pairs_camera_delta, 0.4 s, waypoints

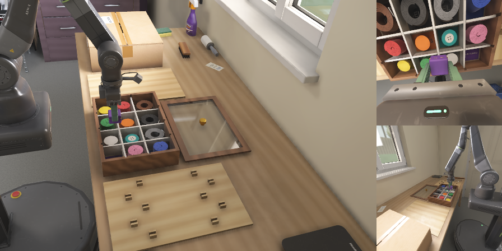R -263 -43 1190, -8 78 63, 23 62 -75, 43. Base. Camera 853, 8 -78 -62

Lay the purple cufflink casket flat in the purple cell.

position x=+15 y=+93 z=-89 rotation rx=-0.1 ry=-2.9 rz=-2.5 grip=-4 | base forward=+0 left=+0 turn_left=+0.0
